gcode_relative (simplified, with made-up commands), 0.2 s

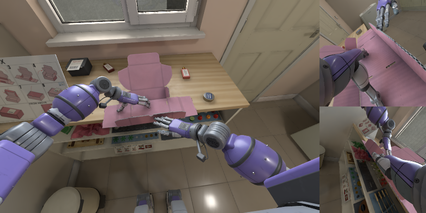R 317 -85 866, 15 19 -97, 61 75 24, 30, tips 55 104 74, 27 144 96, 4 154 102, -13 136 106. L 487 97 857, 2 -1 -100, -7 100 -2, 96, tips 15 37 105, 21 -130 107, 3 -131 107, -13 -131 104. Base. Head -6 54. Camera 110 -8 1391, 58 -6 -81, -10 -99 0

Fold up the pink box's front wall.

T1 G91 G1 X17.2 Y3.8 Z1.3 A-0.6 B0.4 C-1.9 S29.7
T1 M100 (ring) -0.9 2.7 -3.0
